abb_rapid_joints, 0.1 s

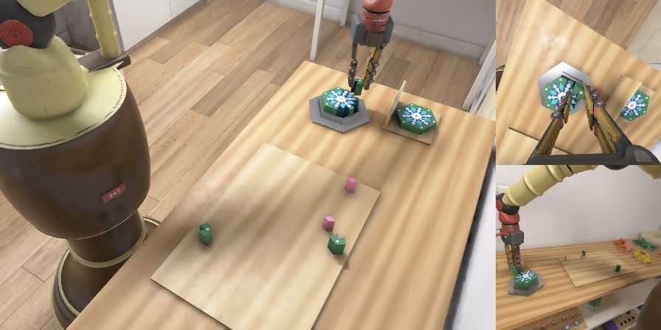R joints -60 50 18 55 0 57 105, 414 672 103, 0 0 -100, 71 71 0, 26. Torso joints 254. Camera 855 -209 773, -47 48 -74, 71 70 1
MoveAbsJ [-60.2,50.0,17.8,54.9,0.1,56.7,105.1], vmax, fine, tool0;
g_MoveTo 26.5;
Set_torso [254.1];

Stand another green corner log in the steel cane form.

MoveAbsJ [-60.2,50.1,18.2,55.1,0.1,55.9,105.0], vmax, fine, tool0;
g_MoveTo 0.0;
